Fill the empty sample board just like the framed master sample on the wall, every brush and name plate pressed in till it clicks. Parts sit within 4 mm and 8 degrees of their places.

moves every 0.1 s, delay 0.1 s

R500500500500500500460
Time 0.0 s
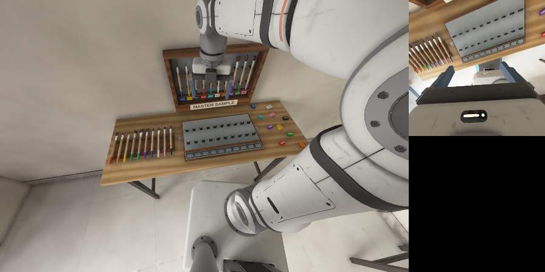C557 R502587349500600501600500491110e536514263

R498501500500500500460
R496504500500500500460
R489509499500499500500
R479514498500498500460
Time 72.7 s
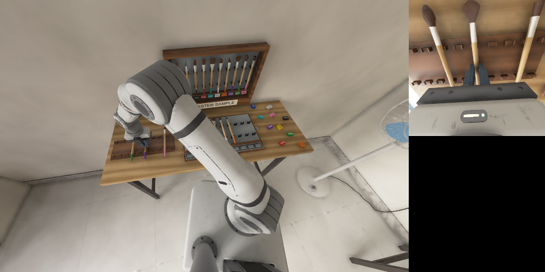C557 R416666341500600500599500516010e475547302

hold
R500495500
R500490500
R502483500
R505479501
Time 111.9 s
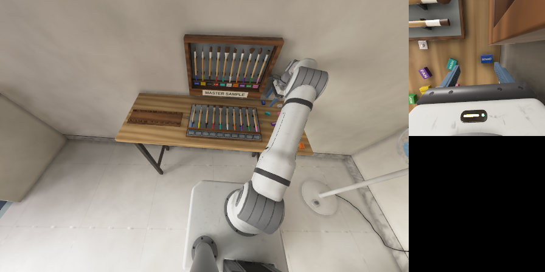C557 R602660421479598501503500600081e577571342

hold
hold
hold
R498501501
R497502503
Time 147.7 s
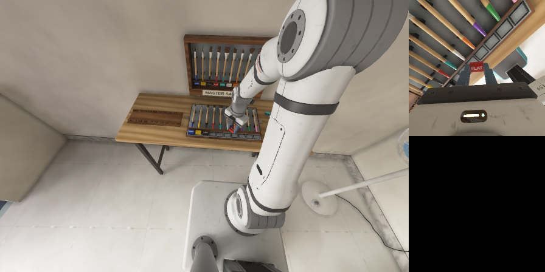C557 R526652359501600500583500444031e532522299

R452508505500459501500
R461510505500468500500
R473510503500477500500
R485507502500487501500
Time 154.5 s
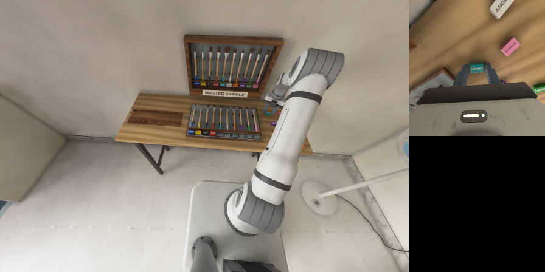C557 R600667404500600500584500446041e570555334

hold
hold
hold
hold
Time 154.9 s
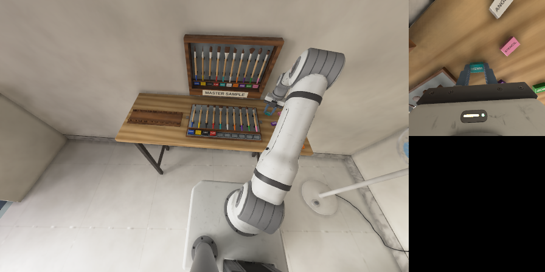C557 R601667403500600500584500446031e570554334

hold
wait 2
R500495500
R500489500
R499481500500498500500
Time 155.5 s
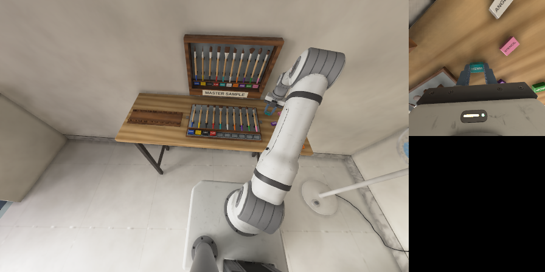C557 R600665403500600500584500446031e569554333

R497477499500496500500
R490474495500488500500
R482475490500478500500
R474479486500467500500
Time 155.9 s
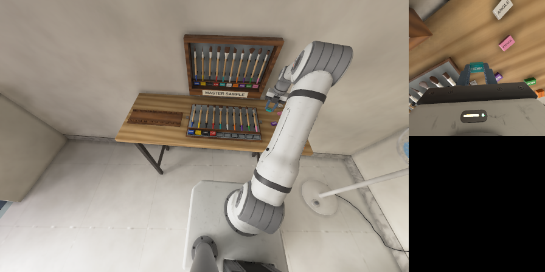C557 R596655401501600500592500462031e566547329

R468486483499460500500
R465493481499456500500
R464497481500455501500
R465499481500455501500
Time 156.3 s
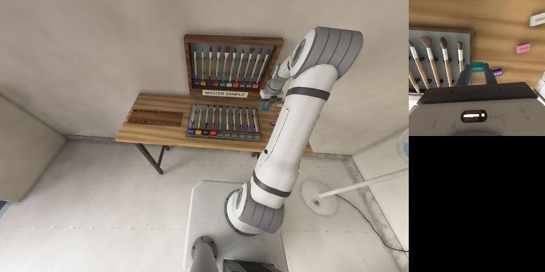C557 R583652394501600500598499521031e558538322

R465500481500455501500
R464500481500454500500
R464500480500454500500
R465500480500455500500
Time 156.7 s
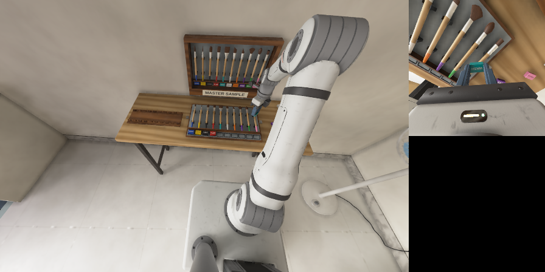C557 R566652385501600500558499582031e551533317

R465500481500455501500
R465499481500454501500
R464499481500454500500
R464499481500455500500
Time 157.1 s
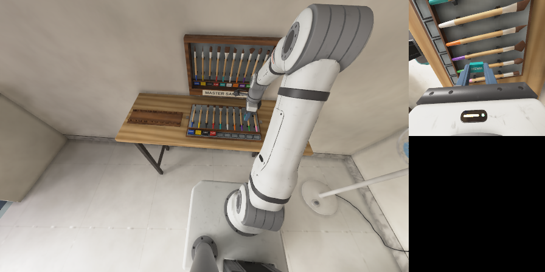C557 R553652378500600500504500600031e544528311

R465500481500455500500
R465500481499455501500
R465500481499455501500
R465502481500455501500
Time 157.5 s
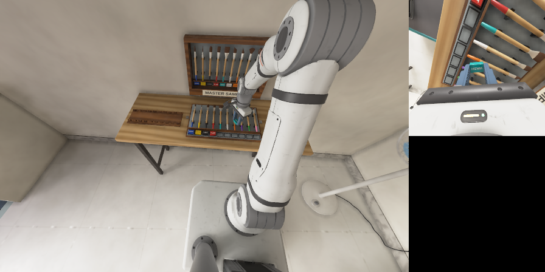C557 R538652371500600500442501582031e537525307

R465503481500455501500
R466505482500456500500
R468508483500458500500
R474509486500467501500
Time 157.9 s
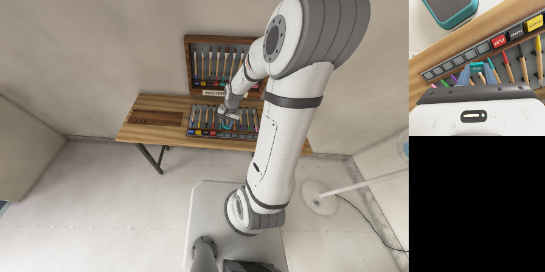C557 R524654363501600500405501531031e531524304

R482508490500477501500
R491507495500487501500
R497505498
hold
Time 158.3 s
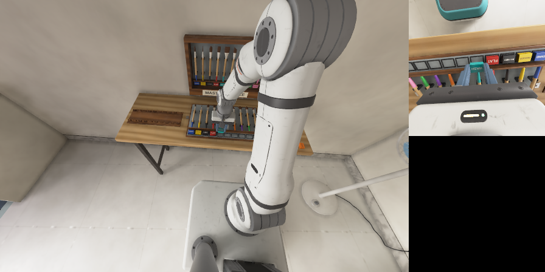C557 R519657360500600500400500509031e529524304

hold
hold
R500505499
R500511499
R500513499
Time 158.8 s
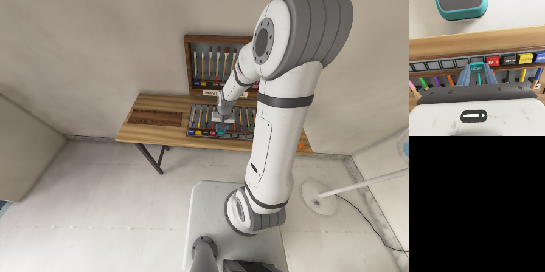C557 R519660360500600500400500509031e529525306

R500511500
R500508500
R499506500
R499504500
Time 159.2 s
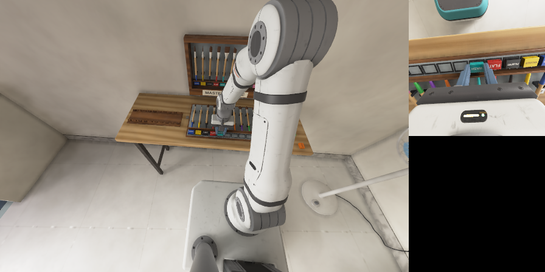C557 R519663360500600500400500510031e528527309

R500503500
hold
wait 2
R500500500500499500510
R500500500500499500503
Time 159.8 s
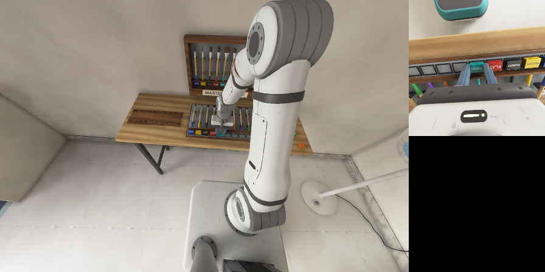C557 R519664360500600500400500509031e528527310

hold
hold
R499500500
hold
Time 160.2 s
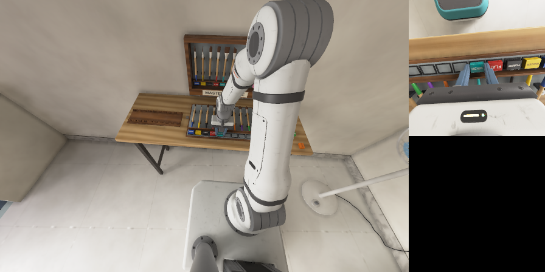C557 R519664360500600500400500509034e528527310

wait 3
R499496500
R500492500500501500500
R501486501
R504482503500503500507
